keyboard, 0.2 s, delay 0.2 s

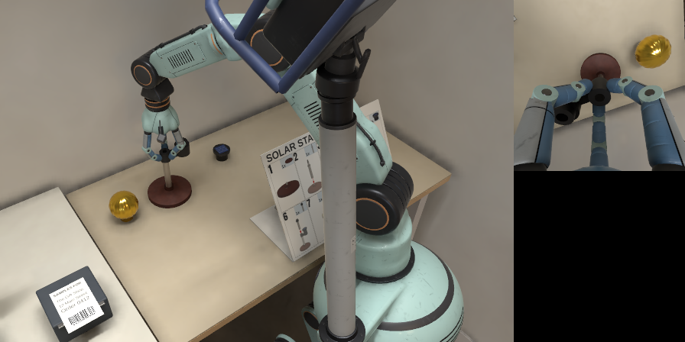R -228 816 977, 0 100 -1, -95 0 32, 22, tips 0 -18 146, 17 9 146, -17 9 146. Base. Camera 1020, 1 67 74, 100 -2 0

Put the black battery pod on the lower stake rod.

> a4 f10 w15 q2 x15
